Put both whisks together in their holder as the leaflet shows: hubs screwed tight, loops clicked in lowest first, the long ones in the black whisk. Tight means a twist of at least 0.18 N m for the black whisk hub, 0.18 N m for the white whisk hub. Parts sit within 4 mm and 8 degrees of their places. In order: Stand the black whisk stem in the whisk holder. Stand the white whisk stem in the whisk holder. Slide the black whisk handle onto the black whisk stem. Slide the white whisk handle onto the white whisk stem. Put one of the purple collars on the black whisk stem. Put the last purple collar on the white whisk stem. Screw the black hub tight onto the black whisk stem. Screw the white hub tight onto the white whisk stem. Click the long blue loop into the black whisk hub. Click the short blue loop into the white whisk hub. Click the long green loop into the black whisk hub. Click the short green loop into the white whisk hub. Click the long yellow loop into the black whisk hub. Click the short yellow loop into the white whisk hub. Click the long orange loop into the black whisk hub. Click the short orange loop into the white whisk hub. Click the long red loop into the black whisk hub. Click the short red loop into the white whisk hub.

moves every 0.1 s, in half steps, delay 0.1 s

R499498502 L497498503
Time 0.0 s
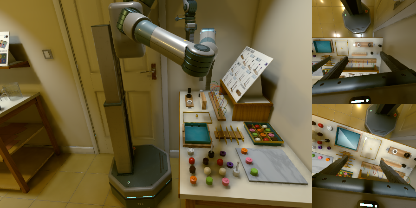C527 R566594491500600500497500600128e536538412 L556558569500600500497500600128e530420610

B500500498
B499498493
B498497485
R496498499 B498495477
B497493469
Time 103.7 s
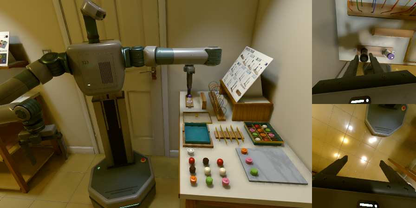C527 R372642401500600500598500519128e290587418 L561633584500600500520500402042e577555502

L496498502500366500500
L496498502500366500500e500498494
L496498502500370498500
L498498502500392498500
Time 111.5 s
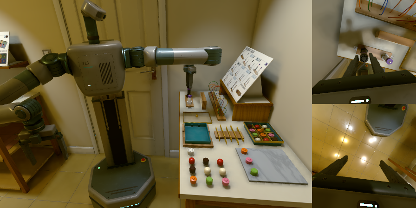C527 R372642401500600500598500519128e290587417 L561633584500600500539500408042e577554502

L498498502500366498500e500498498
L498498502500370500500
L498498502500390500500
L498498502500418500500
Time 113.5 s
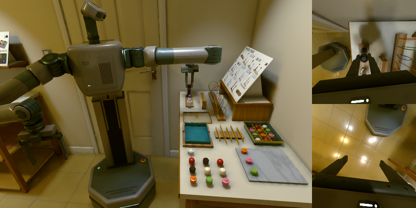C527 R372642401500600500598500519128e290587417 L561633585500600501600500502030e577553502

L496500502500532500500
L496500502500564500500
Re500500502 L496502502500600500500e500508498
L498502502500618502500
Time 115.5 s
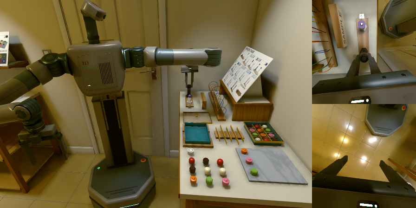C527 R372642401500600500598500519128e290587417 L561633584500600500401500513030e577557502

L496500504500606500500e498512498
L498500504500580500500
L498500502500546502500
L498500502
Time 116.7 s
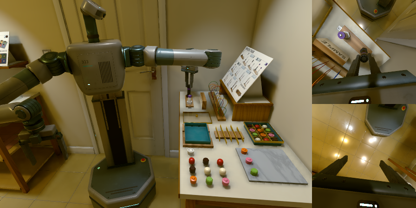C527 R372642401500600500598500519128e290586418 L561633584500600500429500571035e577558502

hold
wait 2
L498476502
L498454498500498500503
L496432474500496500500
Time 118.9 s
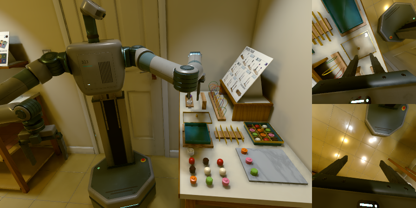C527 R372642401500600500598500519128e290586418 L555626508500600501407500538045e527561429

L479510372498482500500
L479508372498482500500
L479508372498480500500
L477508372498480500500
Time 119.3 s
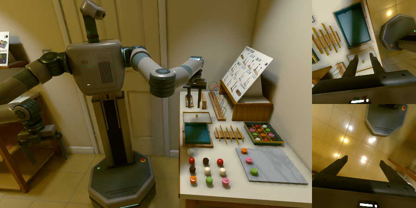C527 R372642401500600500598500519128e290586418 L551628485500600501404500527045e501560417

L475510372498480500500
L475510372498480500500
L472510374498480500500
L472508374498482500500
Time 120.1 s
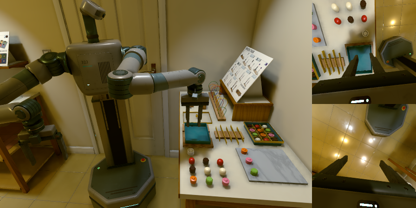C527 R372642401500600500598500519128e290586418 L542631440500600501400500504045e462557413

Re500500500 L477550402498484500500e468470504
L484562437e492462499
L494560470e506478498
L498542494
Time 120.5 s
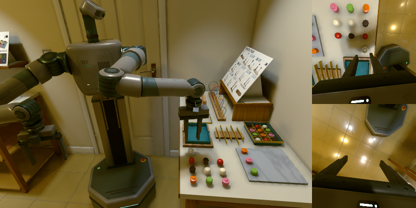C527 R372642400500600500598500519128e290586418 L538639422500600501400500494045e455554414

hold
L502504502
hold
hold
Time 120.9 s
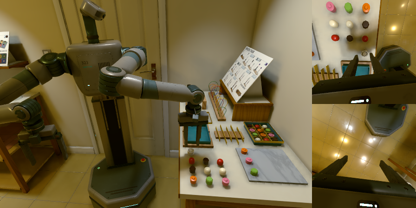C527 R372642401500600500598500519128e290586418 L537644421500600500400500494045e456554414

hold
hold
L506500502
hold
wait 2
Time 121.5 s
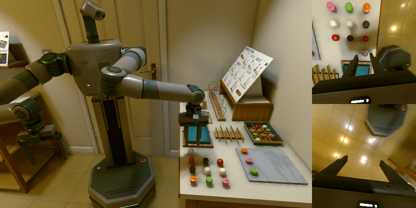C527 R372642401500600500598500519128e290586418 L538644421500600500400500494045e457554413

hold
L498522502
L496544502
L494562502
L494560502
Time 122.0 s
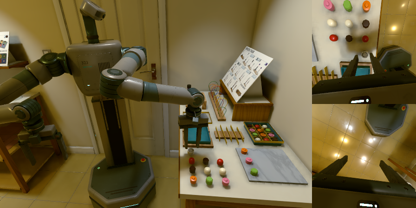C527 R372642401500600500598500519128e290586418 L537649421500600500400500494045e457556413

L496546504
L498530502
L500514502
hold
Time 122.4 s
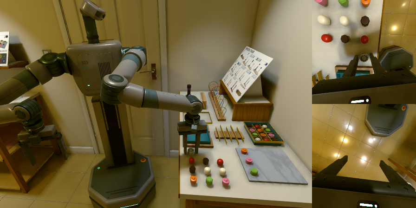C527 R372642401500600500598500519128e290586418 L536657421500600500400500494045e457562414

hold
L502500502
hold
L502500502500500500460
L502498502500500500460
L502498502500500500469
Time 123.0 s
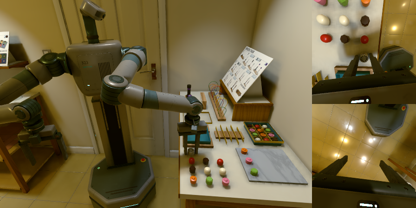C527 R372642401500600500598500519128e290586418 L537657421500600500400500494031e457562414

hold
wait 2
L500476502
L500448502
L500408502
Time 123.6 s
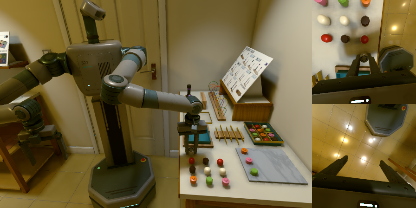C527 R372642401500600500598500519128e290586418 L537655421500600500400500494031e457562414

Re502502500 L501384508e492424499
L508382531500492500500
L516400559500482500500
L526438596500472502500
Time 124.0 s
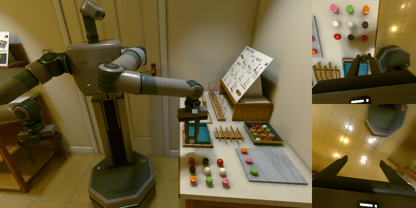C527 R372642401500600500598500519128e290586418 L537637423501600500400501492031e455550414

L534468619500464502500
L537490633502460502500
L537496637502460500500
L533498639502460500500e592500498
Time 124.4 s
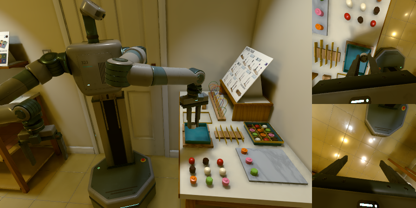C527 R372642401500600500598500519128e290586418 L543631443500600499404500471031e464545413

L531498640502460500500
L529498640502458500500
L527500642502458500500
L527498640502458500500
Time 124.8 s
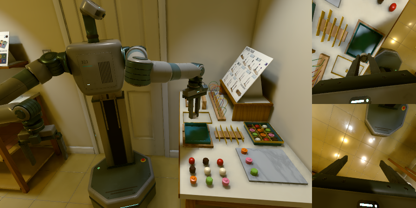C527 R372642401500600500598500519128e290586418 L548631467500600500414500448031e483545413

L525498642502460500500
L523498642502460500500
L521500642500458500500
L517498641500458500500
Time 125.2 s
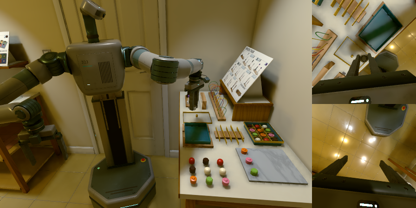C527 R372642401500600500598500519128e290586418 L552631491500600500430500429031e507547419

L517498641500458500500
L515498641502460500500
L513498641502460500500
L511498641502460500500e623516609
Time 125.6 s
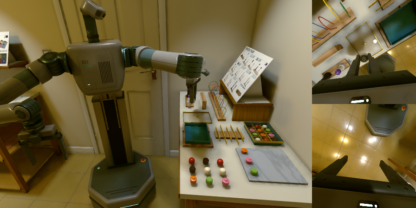C527 R372642401500600500598500519128e290586418 L555630515500600500450500414031e534548433

L509498641502458500500e614516616
L506498643502458500500e606518623
L505498639502460500500e594514627
L502498618500466500500e575510611
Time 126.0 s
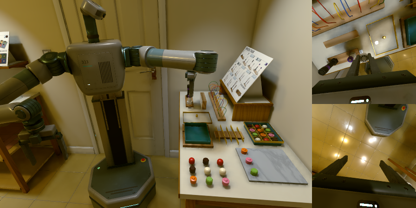C527 R372642401500600500598500519128e290586418 L557630540499600500473500404031e555550454

L500498590500474500500
L498498554
L498496524502494498500
hold
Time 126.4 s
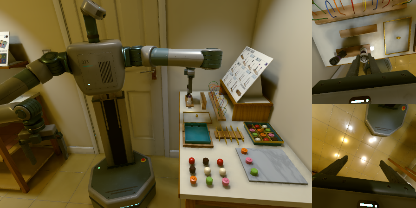C527 R372642401500600500598500519128e290586418 L557631554499600500487500401031e567551471

hold
L498498502
hold
hold
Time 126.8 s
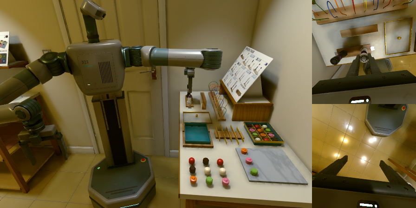C527 R372642401500600500598500519128e290586418 L557630555500600501487501401031e567551472

L496498502
hold
hold
hold
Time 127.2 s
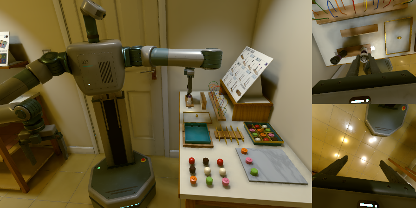C527 R372642401500600500598500519128e290586418 L557630555500600501487501401031e567551472

L500510502
L500522500
L500526500
L500522500
L500518502
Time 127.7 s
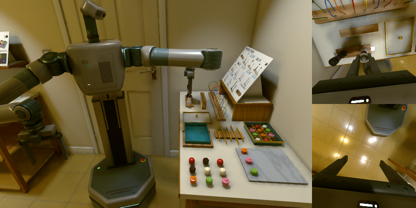C527 R372642401500600500598500519128e290586418 L557633554500600500487500401031e567552472

L498516502
L498510502
hold
hold
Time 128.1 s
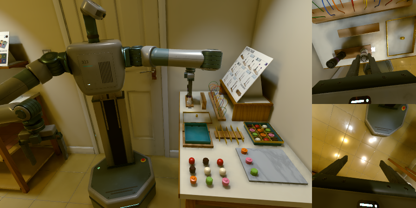C527 R372642401500600500598500519128e290586418 L557636554500600500487500401031e567553472

L498500502500530502500
L498500500500564502500
L498500500500600500500e495520492
L498500500500618500500
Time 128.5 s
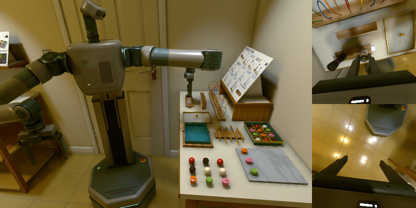C527 R372642401500600500598500519128e290586418 L557636554500600500472500404031e567553472

L498500502498630500500
L498500502498632502500e497526492
L498500502498634500500
L496500500500634500500
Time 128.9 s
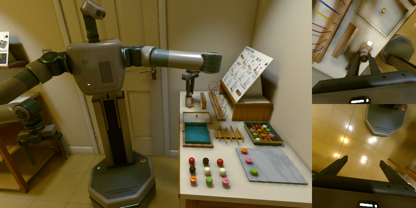C527 R372642401500600500598500519128e290586418 L557636554500600500415500448031e567557472

L496500500500634500500
L496500500500632500500e494526496
L498500502500632500500
L498500502498632500500
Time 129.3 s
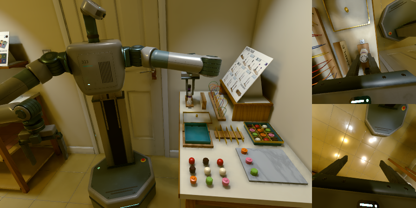C527 R372642401500600500598500519128e290586418 L557636554501600501403500525031e566561471

L498500502500634502500e494528498
L498500502500634500500
L496500502500634500500
L496500502500634500500e494528500
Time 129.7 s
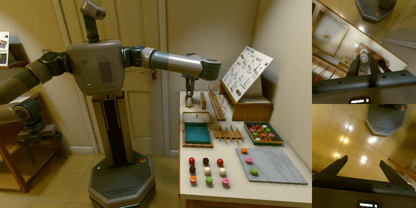C527 R372642401500600500598500519128e290586418 L557637554501600500451500587031e566566471

L498500502500634500500
L498500502500634502500e492534497
L498500502500634502500
L498500502500630500500
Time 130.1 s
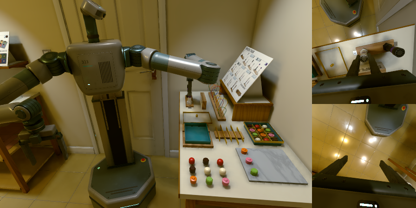C527 R372642401500600500598500519128e290586418 L557637555501600500529500596031e565570471

L498500502500608500500e492528499
L498500502500582500500
L498500502500548500500
L498500502500522500512
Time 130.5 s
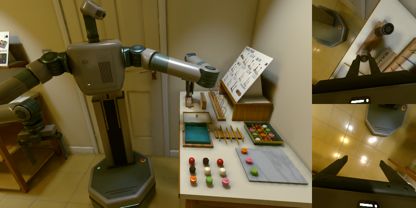C527 R372642401500600500598500519128e290586418 L557637555500600499583500556031e564575472

hold
L498498502
hold
L498496502498494500500
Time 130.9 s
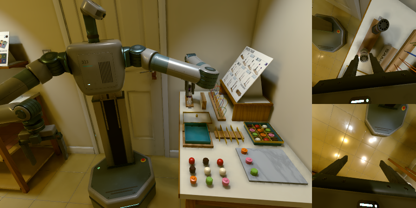C527 R372642401500600500598500519128e290586418 L557637555500600500588500548043e564576472

L498498502498468500500
L498498502500436500500
L498498502500402500500
L498498502500382500500e503476492
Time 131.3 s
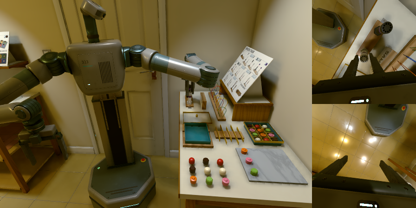C527 R372642401500600500598500519128e290586418 L557637555500600499579501561043e564574472

L498498500500370500500
L498498502500368502500
L498498500500366502500e500476494
L498498502500366500500
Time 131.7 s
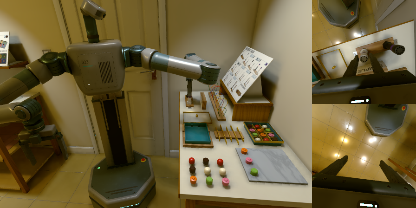C527 R372642401500600500598500519128e290586418 L557637554500600499517501599043e565569472

L498498500500366500500
L498498500500366500500e500476494
L500498500500366500500
L500500502500366500500
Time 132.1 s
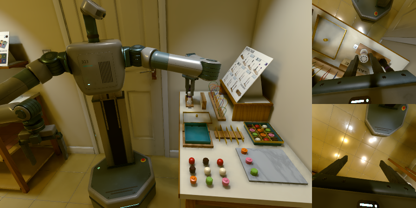C527 R372642401500600500598500519128e290586418 L557636554500600500440500580043e566565471

L500500502500366500500
L498498502500366500500e500480496
L498498502500366500500
L498498502500366500500
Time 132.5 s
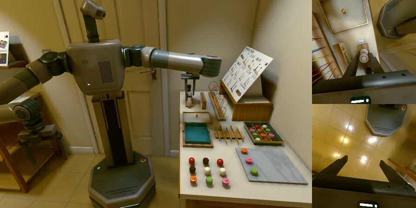C527 R372642401500600500598500519128e290586418 L557637554500600500401500512043e566560471

L500498502500366500500
L500498502500366500500e500480498
L500498502500366500500
L498498502500366500500
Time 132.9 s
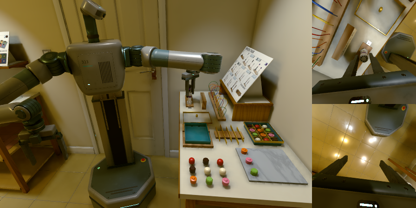C527 R372642401500600500598500519128e290586418 L557636554500600500423500437043e567556472

L498500502500366500500e502478500
L498498502500366500500
L498498502500366500500
L498498502500366500500e500484498
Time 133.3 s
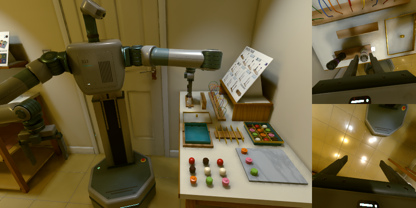C527 R372642401500600500598500519128e290586418 L557637554499600500493500400043e567553473

L498498504500366500500
L498498502500366500500
L498498502500366500500
L498498502500370502500
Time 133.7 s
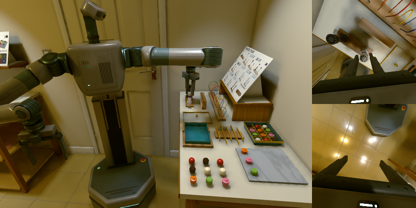C527 R372642401500600500598500519128e290587417 L557637554500600499567500426043e568549474

L498498504500392502500e500490498
L498498502500418500500
L498500502502452500500
hold
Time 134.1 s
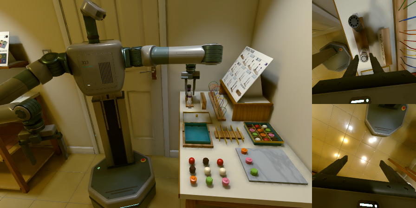C527 R372642401500600500598500519128e290587418 L557636555499600499599500485043e568547475

hold
hold
hold
L498498502500500500460
L498498502498500500460
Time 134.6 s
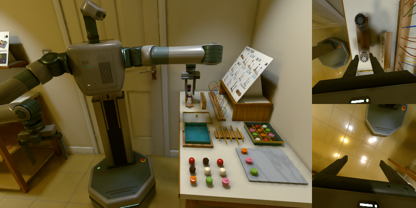C527 R372642401500600500598500519128e290587418 L557637555499600500600501494043e568547475

L498498502498500500466
hold
hold
hold
